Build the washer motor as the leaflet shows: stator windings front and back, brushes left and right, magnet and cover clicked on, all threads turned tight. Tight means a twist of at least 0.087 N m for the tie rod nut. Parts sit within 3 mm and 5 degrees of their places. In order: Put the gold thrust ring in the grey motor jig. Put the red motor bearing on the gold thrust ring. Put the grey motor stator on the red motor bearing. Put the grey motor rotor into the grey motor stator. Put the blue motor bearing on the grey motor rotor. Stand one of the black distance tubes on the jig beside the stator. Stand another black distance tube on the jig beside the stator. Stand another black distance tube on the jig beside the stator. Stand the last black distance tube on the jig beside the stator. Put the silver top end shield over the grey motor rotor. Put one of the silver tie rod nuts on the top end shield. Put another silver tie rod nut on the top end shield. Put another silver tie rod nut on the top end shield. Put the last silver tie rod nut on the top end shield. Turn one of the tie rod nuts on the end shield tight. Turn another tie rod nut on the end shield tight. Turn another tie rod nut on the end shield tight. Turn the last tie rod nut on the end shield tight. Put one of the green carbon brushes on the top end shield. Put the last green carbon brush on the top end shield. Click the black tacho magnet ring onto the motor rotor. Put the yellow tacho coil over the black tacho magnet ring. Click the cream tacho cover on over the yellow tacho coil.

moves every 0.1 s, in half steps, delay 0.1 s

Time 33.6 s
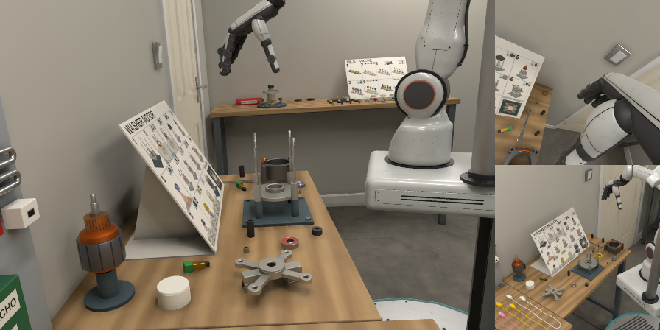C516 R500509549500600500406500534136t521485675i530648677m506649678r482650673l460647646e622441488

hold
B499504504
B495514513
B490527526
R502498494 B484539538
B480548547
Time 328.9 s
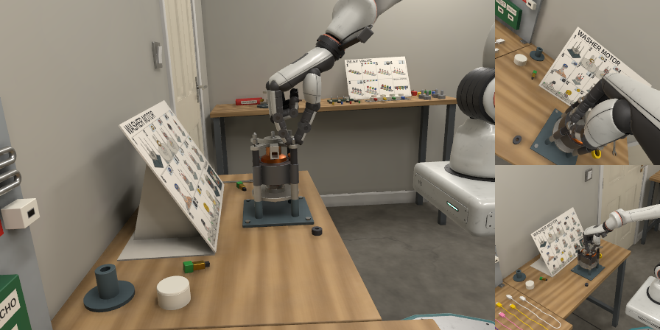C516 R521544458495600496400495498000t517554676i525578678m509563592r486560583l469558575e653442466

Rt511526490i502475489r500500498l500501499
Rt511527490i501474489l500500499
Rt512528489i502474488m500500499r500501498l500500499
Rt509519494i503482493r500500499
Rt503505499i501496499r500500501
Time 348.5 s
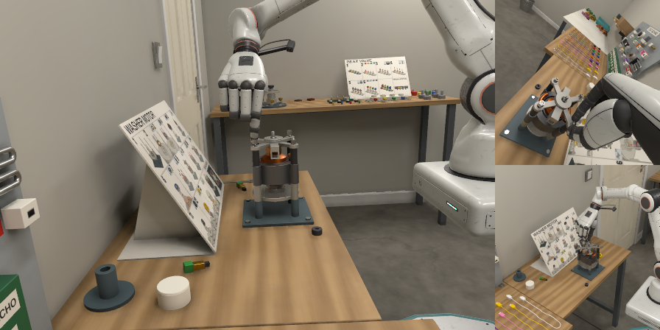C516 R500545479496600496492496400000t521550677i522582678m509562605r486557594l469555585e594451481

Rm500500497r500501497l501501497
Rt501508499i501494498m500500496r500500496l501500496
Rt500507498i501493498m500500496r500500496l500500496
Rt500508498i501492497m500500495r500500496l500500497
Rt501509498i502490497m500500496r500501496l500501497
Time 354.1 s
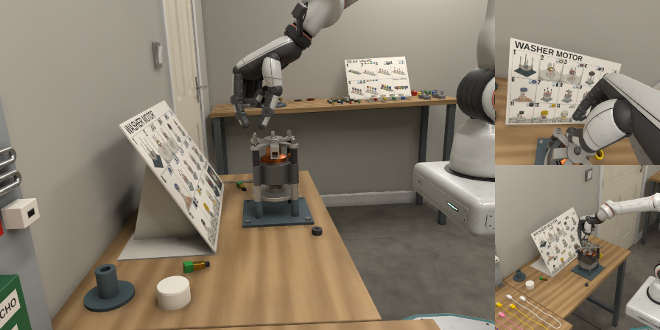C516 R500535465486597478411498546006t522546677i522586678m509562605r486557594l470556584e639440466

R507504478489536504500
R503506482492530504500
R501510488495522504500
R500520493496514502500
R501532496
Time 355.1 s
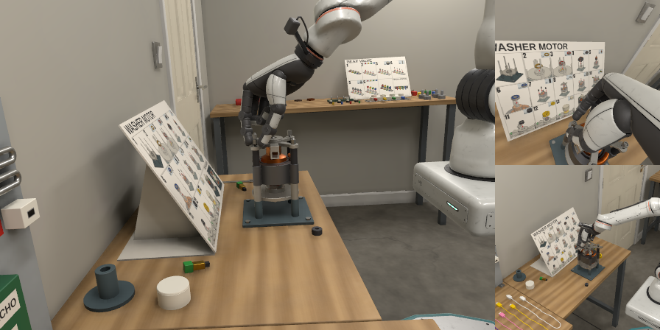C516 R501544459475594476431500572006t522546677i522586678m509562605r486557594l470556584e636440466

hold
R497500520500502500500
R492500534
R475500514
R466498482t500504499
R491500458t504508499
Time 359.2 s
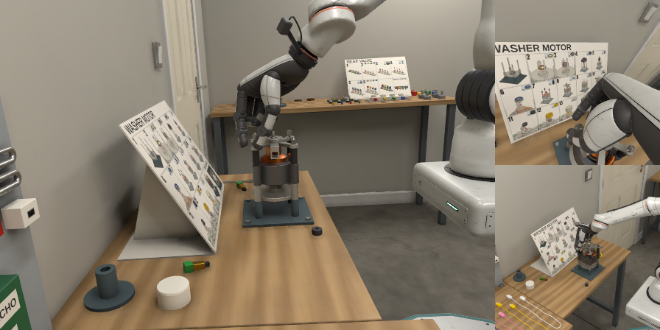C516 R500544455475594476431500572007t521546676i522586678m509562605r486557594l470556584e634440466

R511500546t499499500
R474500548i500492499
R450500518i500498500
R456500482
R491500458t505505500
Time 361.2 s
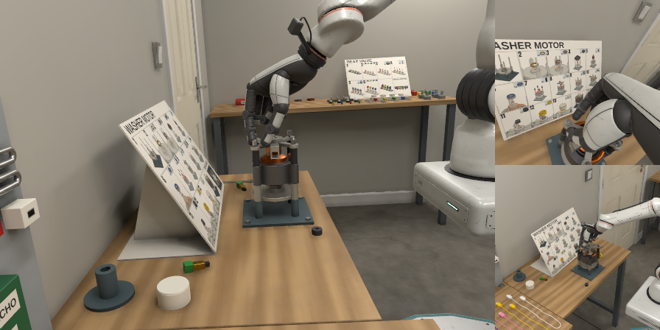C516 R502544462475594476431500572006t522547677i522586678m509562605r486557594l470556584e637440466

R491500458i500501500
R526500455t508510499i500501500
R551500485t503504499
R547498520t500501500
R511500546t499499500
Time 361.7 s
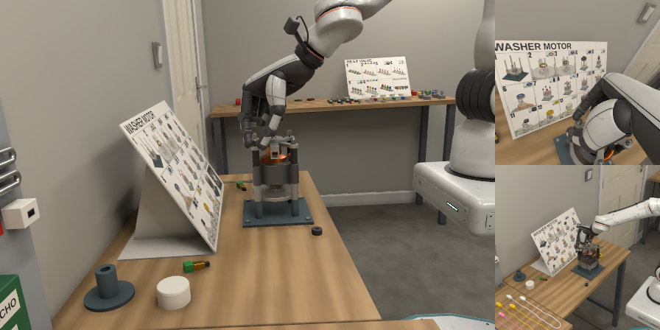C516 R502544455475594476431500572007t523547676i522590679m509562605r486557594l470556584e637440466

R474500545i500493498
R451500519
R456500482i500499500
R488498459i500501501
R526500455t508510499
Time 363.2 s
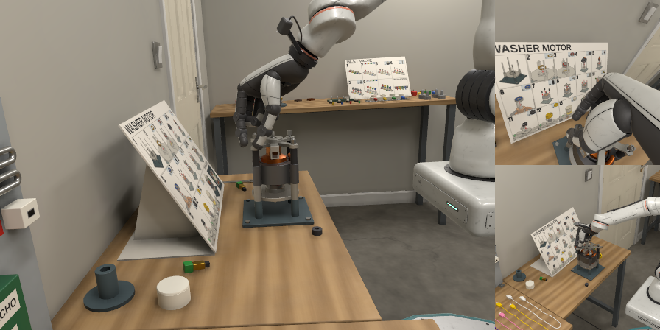C516 R500544455475594476431500572007t521546677i522586678m509562606r486557594l470556584e634440466

R535502523t499499500i500496499
Ri500491498
Ri500493499
R500500500i500493498
hold
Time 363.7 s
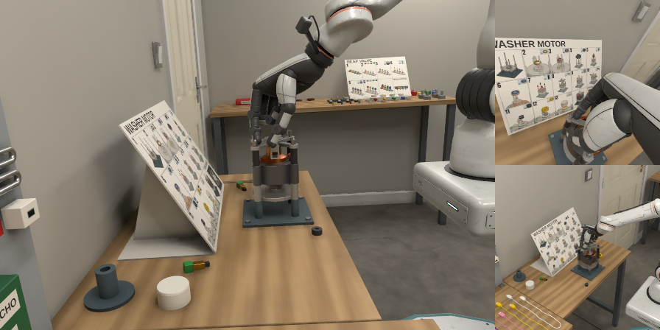C516 R506544458475594476431500572008t522547676i521589679m509562605r486557594l470556584e641440467

R489500512i501493498
R468500533i501493498
R453500530i500496499
R448498499i500502501
R471498469i499504501
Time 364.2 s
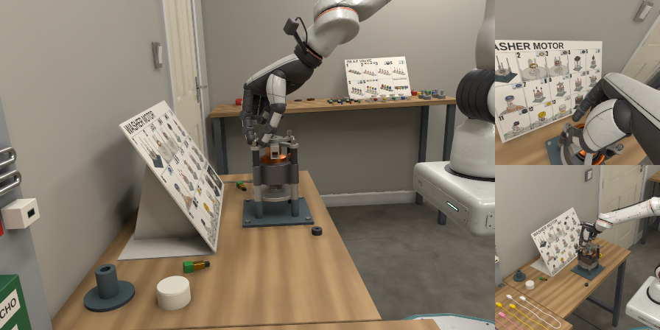C516 R500544462476594476431501572006t520545677i523582677m509562605r486557594l470556584e635440466

R510500453t508508500
R541500468t506508499
R555498503t501502500
R531498533t500499500
R492502551t499499500
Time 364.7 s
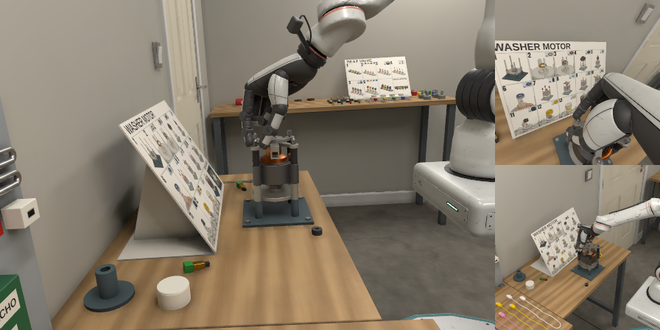C516 R503544456474594476431499572009t523548676i522593679m509562606r486557594l470556584e638440466

R458498533t499499500i500496499
R447500501i500499500
R471498469
R509502452t509508499
R541502465t507509499
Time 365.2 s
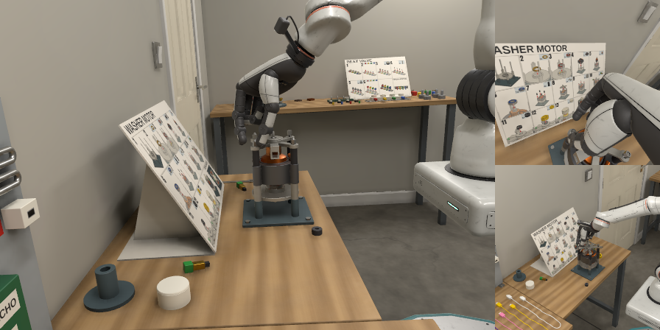C516 R497544459476594475431501572013t517540677i522586678m509562605r486557594l470556584e632440466

R554498500t501502500
R529498534
R494502552
R458498533t499499500i500496499
R448500499
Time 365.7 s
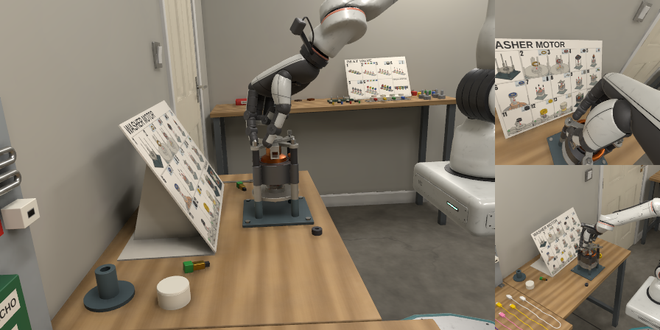C516 R503544461475594476431500572006t522547677i522587678m509562605r486557594l470556584e638440466

R471498469i500501500
R509500452t509508499i500501500
R541502465t508510499
R555500503t502502500
R529498534t499500500
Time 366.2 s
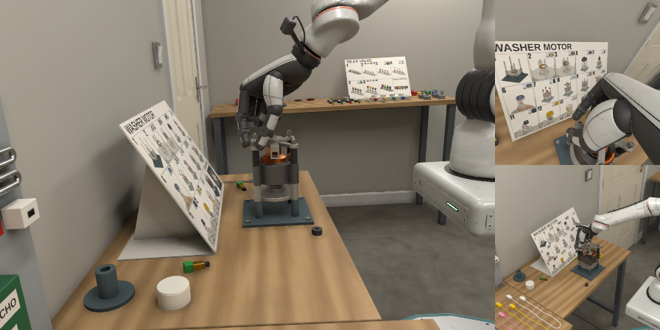C516 R501544455475594476431500572006t522547676i522587678m509562606r486557594l470556584e635440466

R494502552i500492499
R458498533i500495499
R447498498i500499500
R471498469
R509502452t509507499
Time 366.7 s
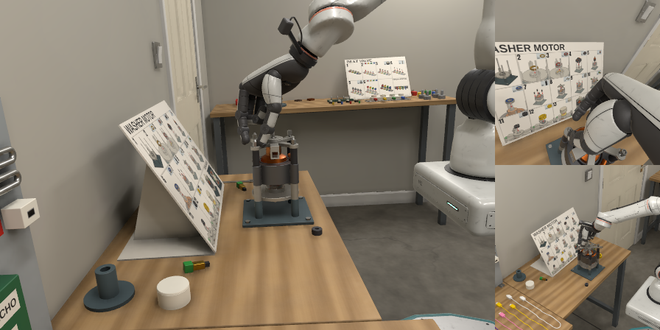C516 R498544462476594475431501572012t513540677i522585678m509562605r486557594l470556584e633440466

R539502467t507509499
R553498502t502502500
R531498533t499500500
R494502552
R459498535t499499500i500495499
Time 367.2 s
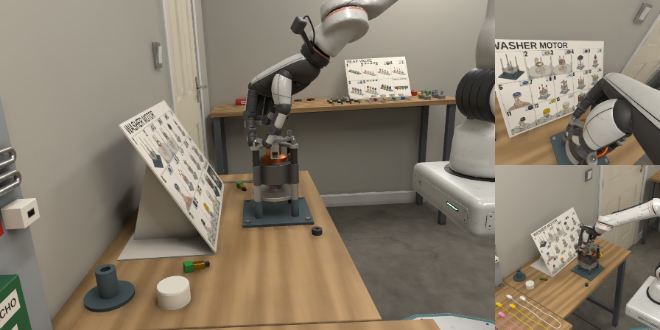C516 R504544458475594476431500572007t522547677i522590679m509562605r486557594l470556584e639440467

R448498499i500499499
R472498467
R509500452t508508499i500501500
R538502466t508510499
R553500502t502502500
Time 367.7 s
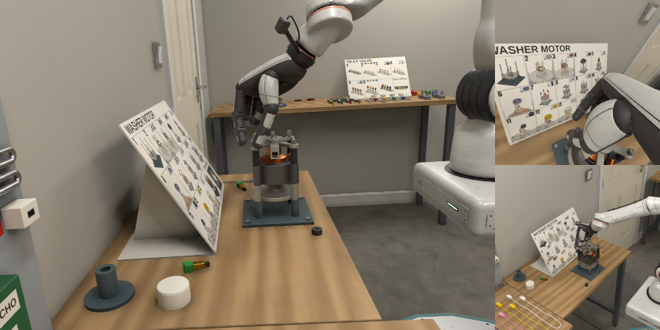C516 R498544456476594476431501572007t521545677i522586677m509562606r486557594l470556584e633440466

R532498534t499500500
R495502551
R458498533t499499500i500496499
R446500500
R471498469
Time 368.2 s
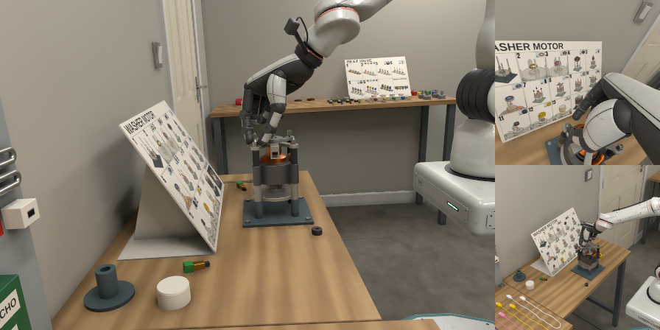C516 R500544462475594476431500572008t520545677i522587678m509562605r486557594l470556584e635440466

R510500450t509508499i499500500
R541502465t508510499
R554500500t501502500
R529498534i500499500
R492502551
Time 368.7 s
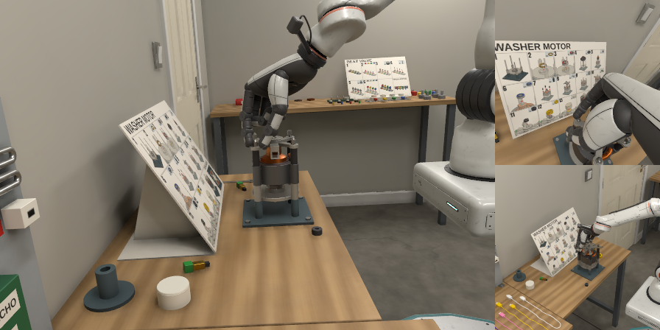C516 R503544456474594476431499572008t523548676i521593679m509562606r486557594l470556584e638440466

R458498533t499499500i501496499
R448500499i500499500
R471498469
R509500452t508508499i500501500
R539502467t507509499
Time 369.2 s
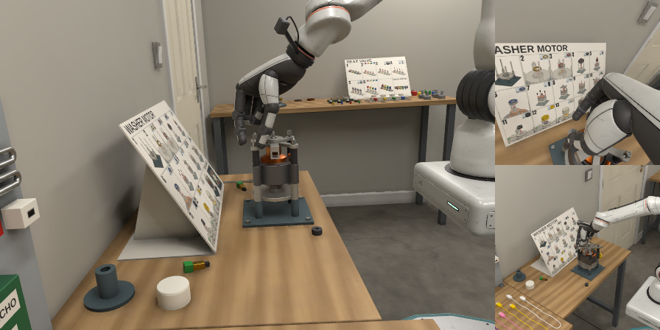C516 R497544459476594476431501572013t517540678i522586678m509562605r486557594l470556584e632440465

R555500503t501502500
R532498524t499500500
R493500522i500493499
R468498509501496498500i500493499
R478500503506490495500
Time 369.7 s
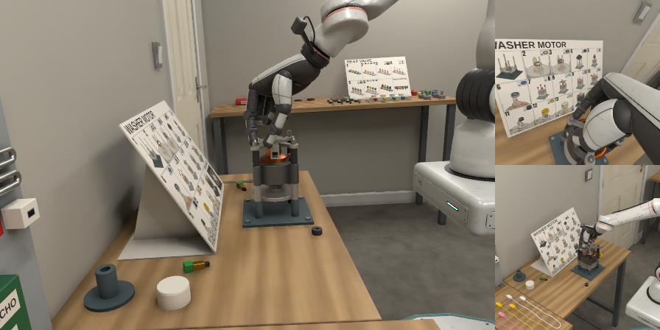C516 R503544458475594476431500572007t522547677i522588678m509562605r486557594l470556584e638440466

R494498501509480494500i500499500
R500496500510472493500i500501500
R497496500513468492500
R496498499516468492500
R497498498516468492500
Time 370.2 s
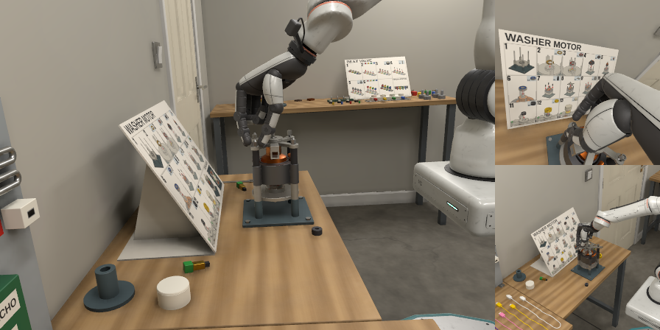C516 R500544459485597481418499557005t521547677i522586678m509562605r486557594l470556584e634440466

R498496499516466495500
R500498497515466496500
R500500497515466496500
R500498497517468497500
R500498497516468499500
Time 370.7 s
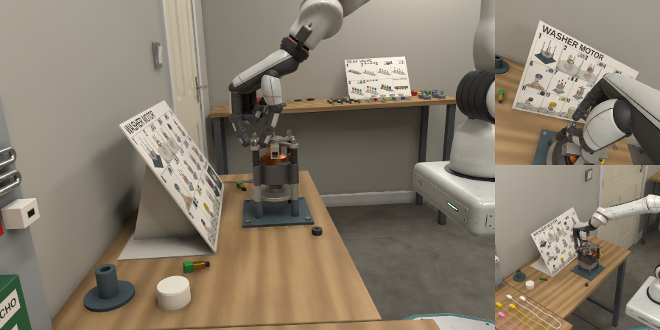C516 R500544458495600493404497527006t521547677i522586678m509562606r486557594l470556584e631440466

R500498497514472501500
R501498498510480500500
R503500500506488499500
R502502501502494501500
hold
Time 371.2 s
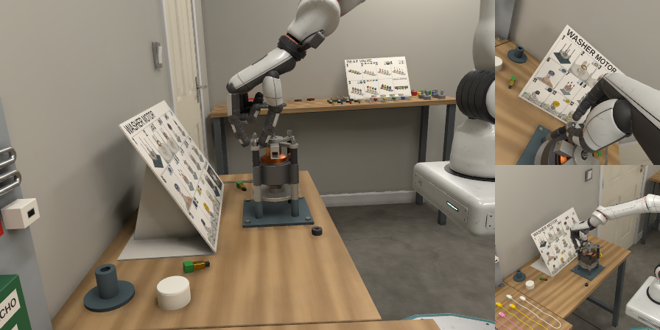C516 R500544458496600505400496505006t522547677i522586678m509562606r486557594l470556584e631440466

hold
hold
hold
R503500502498516499500
R503498502497532500500
R503498500499540502500
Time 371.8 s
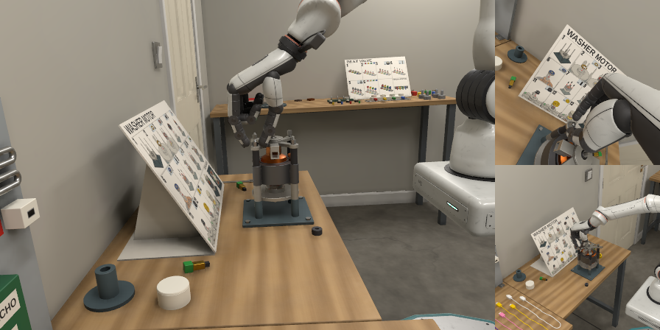C516 R500544458496600504400496509006t522547677i522586678m509562606r486557594l470556584e631440466

R503500500499546502500
R502500501499540502500
R499498502500522503500
hold
hold
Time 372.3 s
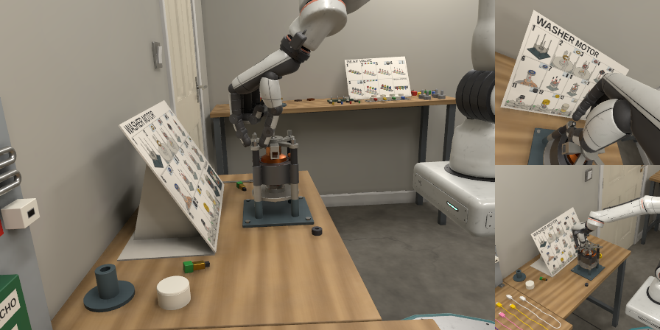C516 R500544458496600503409495541006t521547677i522586678m509562606r486557594l470556584e629440465

Rt500502500i500499500
Rt500505500i500496500
Ri500496500
Rt499500500i501495500
Rt500499500i501495500
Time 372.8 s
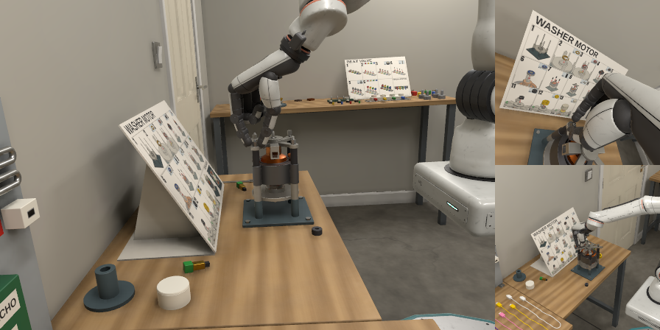C516 R500544458496600504409495541001t521550677i522582678m509562605r486557594l470556584e629440465

Ri501495500
Ri500495500
Rt501507498i501495498m500500499r500500499
Rt501518494i502485493m500500496r500500496l500500497
Rt503527490i505475488m500499495l501500496
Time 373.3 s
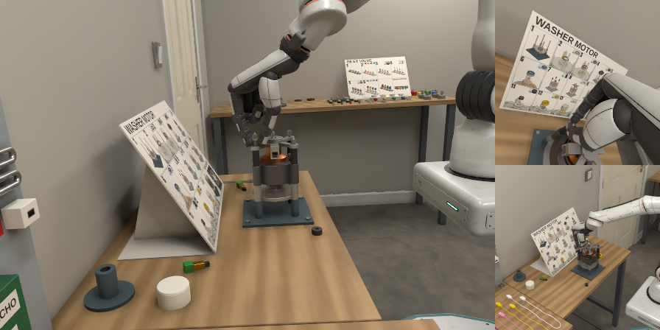C516 R500544458496600504409495541000t522550676i523578678m509562605r486557594l470556584e629440465

Rt503527490i505474488m500500495r500500496l501501496
R502498501m500500495r500500496l501501496
Rm500500496r500500496
Rt507526491m500500496r500501496l500501497
Rm500500496r500501496l500501497
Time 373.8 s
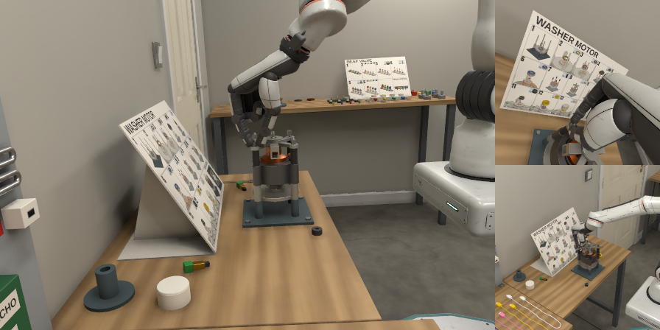C516 R500545458496600504409495541000t519552676i524576677m509562597r486557587l470557578e629440465

hold
Rt507526490i504476489m500500496r499501496l500501497
hold
R503498502500510500500m500501497r499501497l500501497
R503498502499532502500
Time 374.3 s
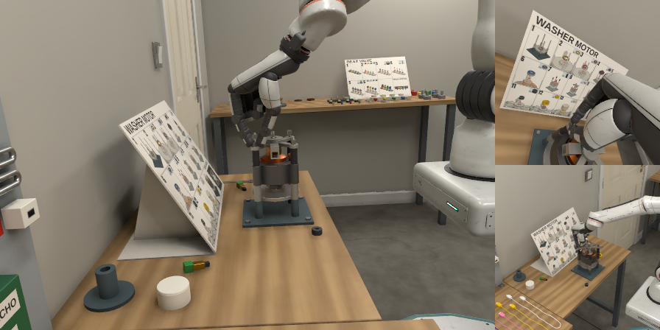C516 R500545458496600504409495542000t520552676i523577677m509562591r486558581l469559574e629440465

R503498502497550500500m500502498r500502499
R503498502499556502500
R502498501499556502500
R502498501499556502500t507526490i504475489r500502499
R503498502499556502500
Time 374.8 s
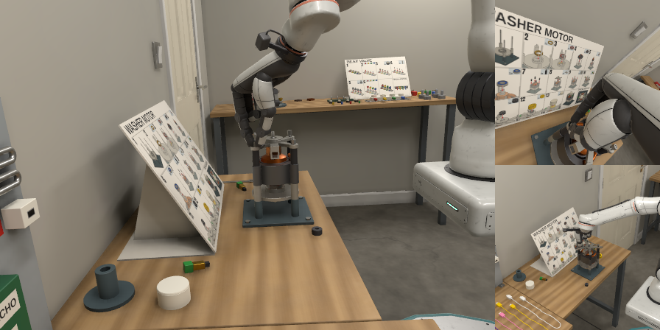C516 R500545458496600503439495579000t519552676i524577677m509564589r486560580l469559572e621441462

R503498502499554502500
R502498501497556500500
R500498500497556500500t510526491i499475489
R502498501497556500500
R502498501497556500500t513526490
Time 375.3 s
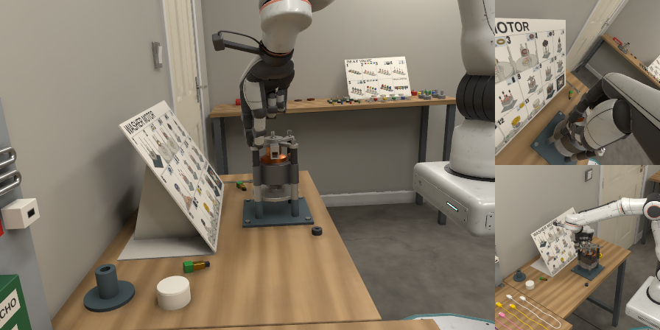C516 R501545458495600503487496599000t517553675i530575678m509564589r486561579l469559572e607445456

R500498503498548499500
R502498504498524499500t514526490i498475488
R505500504
Rt502522492
Rt493517493
